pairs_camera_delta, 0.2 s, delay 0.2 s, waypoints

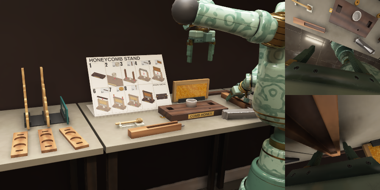R 551 23 1729, -21 49 85, -96 6 -28, 65. L 251 -157 1238, -3 96 28, 85 -13 51, 110. Base. Camera 509, 2 -96 -28

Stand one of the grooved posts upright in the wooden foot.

R: position x=+0 y=-1 z=+0 rotation rx=+0.0 ry=+0.6 rz=-0.4 grip=-38 | L: position x=+0 y=-1 z=+0 rotation rx=-0.1 ry=-0.4 rz=+0.0 | base forward=+0 left=+0 turn_left=+0.0
